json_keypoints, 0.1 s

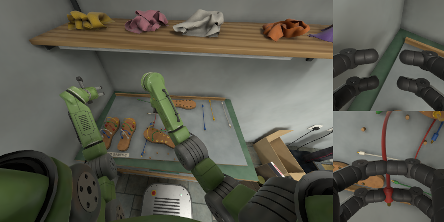R 532 55 204, 23 -12 -97, -18 97 -16, 0, tips 19 -6 130, 18 3 130, -18 10 129, -18 -11 129. L 595 488 260, 74 35 -58, 43 -90 0, 22, tips 18 19 130, 18 -19 130, -18 -19 131, -18 18 130. Base. Camera 109 7 729, 62 4 -78, 6 -100 0
{"right": {"points": [503.6, 69.6, 320.0, 533.4, 45.5, 205.8, 529.8, 64.9, 202.6], "thumb": [19.1, -6.0, 129.5], "index": [18.4, 2.9, 130.1], "middle": [-18.4, 9.9, 128.9], "ring": [-18.4, -10.5, 128.8]}, "left": {"points": [506.0, 446.7, 329.5, 603.7, 469.4, 260.4, 585.9, 507.4, 260.4], "thumb": [18.0, 19.0, 130.5], "index": [18.4, -19.0, 130.3], "middle": [-18.4, -18.7, 130.8], "ring": [-18.4, 18.5, 130.4]}, "base": [0.0, 0.0, 0.000]}

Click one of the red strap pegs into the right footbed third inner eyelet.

{"right": {"points": [470.0, 83.9, 324.9, 524.8, 39.7, 227.1, 520.3, 57.3, 218.7], "thumb": [18.5, 18.1, 107.3], "index": [18.4, -32.2, 91.1], "middle": [-18.4, -25.4, 95.6], "ring": [-18.4, 25.0, 95.5]}, "left": {"points": [506.1, 446.4, 329.5, 603.8, 469.1, 260.4, 585.9, 507.3, 260.5], "index": [18.4, -19.3, 130.2], "middle": [-18.4, -18.9, 130.7], "ring": [-18.4, 18.9, 130.4]}, "base": [0.0, -0.1, 0.000]}
